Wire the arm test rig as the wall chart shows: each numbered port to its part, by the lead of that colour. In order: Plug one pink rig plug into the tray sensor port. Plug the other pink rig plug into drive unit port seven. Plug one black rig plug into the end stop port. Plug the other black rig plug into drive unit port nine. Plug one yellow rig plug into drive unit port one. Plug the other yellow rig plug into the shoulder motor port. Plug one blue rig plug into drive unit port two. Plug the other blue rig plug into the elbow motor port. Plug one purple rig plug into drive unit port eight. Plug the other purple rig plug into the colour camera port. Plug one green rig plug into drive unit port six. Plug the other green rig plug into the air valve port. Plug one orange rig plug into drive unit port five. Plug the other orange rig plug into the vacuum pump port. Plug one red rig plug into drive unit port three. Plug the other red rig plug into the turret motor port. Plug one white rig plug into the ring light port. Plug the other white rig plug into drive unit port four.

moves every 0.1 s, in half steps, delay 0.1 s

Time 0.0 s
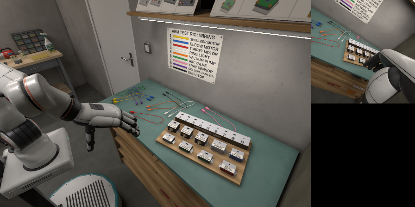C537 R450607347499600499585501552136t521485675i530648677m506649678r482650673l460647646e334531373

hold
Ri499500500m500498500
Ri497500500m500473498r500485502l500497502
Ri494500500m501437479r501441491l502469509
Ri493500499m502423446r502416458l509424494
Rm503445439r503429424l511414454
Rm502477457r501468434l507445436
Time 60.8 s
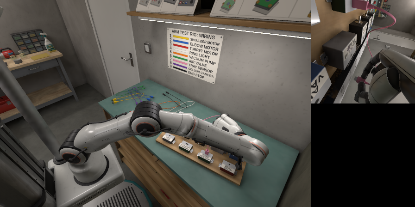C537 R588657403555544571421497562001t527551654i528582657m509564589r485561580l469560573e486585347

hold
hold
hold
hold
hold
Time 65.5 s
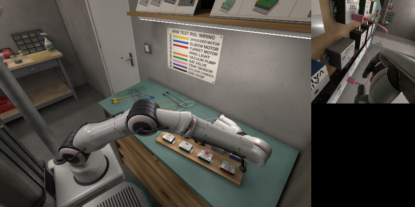C537 R585652398553544573418506556011t525544654i525589657m509563599r486557588l469557580e483581345

R498460501467470472500m500500503r500499504l501500502
R499480503464466469500m500500502r500500503
R499488503461462468500r500500503l500499502
R500486504458462468500
R502486504457462470500
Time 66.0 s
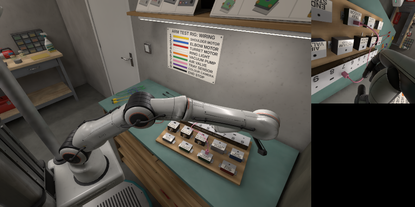C537 R584644397545552573412541525010t525544654i525589657m509562605r486557592l469557583e481577350

R500486504457460473500l501499501
R500488504458460475500
R500486504457460477500
R499486507455460478500
R499488507456460480500
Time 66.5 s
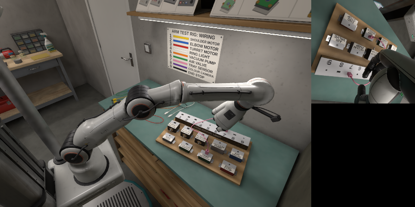C537 R584641397534568565427562472010t525544654i525589657m509562605r486557593l470555584e480576360

R501486506455460483500
R501486506453460484500
R500486509453460488500
R498486510452460489500
R500488509451462492500
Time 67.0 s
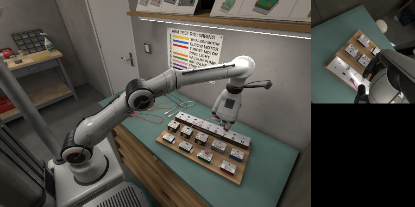C537 R584638397524586544457550425010t525544654i525590657m509562605r486557593l470555584e479576372

R499490507453464495500
R499492507458468497500
R499492507462472497500
R499492507468478499500
R498494505473484500500
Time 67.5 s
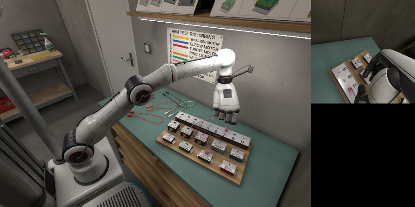C537 R584636397518597514488516402010t525544654i525590657m509562605r486557593l470555584e476578382

R497498504480488501500
R496498502487492500500
hold
R499498498
hold
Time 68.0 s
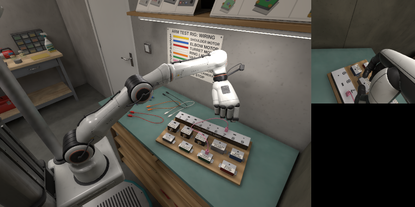C537 R584635398517599500498500400010t525544654i525590657m509562605r486557593l470555584e475579387

hold
hold
R497498499500498500500
R492494506501494497500t500501500i500498499
R484490517503486496500t500504499i500496498m500500498r500501498l500500498
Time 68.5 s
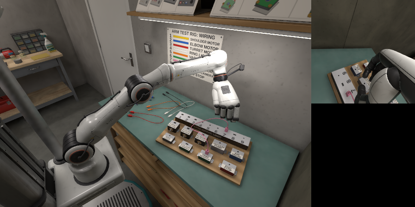C537 R584635398517599500499500400010t525544654i525589657m509562605r486557593l470555584e475579387

R474480532503476496500t500501499i500498499m500501500r500501500l501500500
R465474545504468495500t500504499i500496499m500500498r500501498l500500498
R456470559507460492500t500499501i500501501m500500501r500500501l500500501
R447466572509452491500m500500501r500500501l500500501
R440466581509446491500
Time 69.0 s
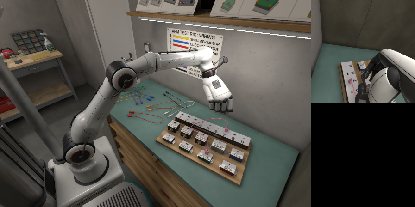C537 R576630411521597510528504404006t525547654i525587656m509561604r486557593l469555584e461562384

R437474587511442490500
R437484591512440489500
R438492593512438489500
R436496594512438489500
R436498594512438489500
